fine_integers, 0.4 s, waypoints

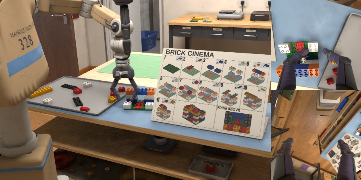R 376 -164 410, 0 0 -100, 0 100 0, 126, tips 0 -74 146, 0 74 147. L 367 356 49, 1 -1 -100, -97 26 -2, 39, tips 0 28 145, 0 -28 147. Base. Camera 361 -989 594, 4 93 -36, 100 -6 -5
37558,-16361,40989,-2,-31401,25,12610,0,-7440,14611,0,7365,14673,36682,35579,4869,-19127,24857,-253,3875,0,2754,14539,0,-2781,14650,0,0,0

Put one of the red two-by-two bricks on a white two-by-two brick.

37510,-16279,41006,-3,-31409,7,12610,0,-7436,14613,0,7360,14675,25079,46328,6259,-14861,27635,-129,4302,0,2963,14566,0,-2918,14684,3,-4,-1
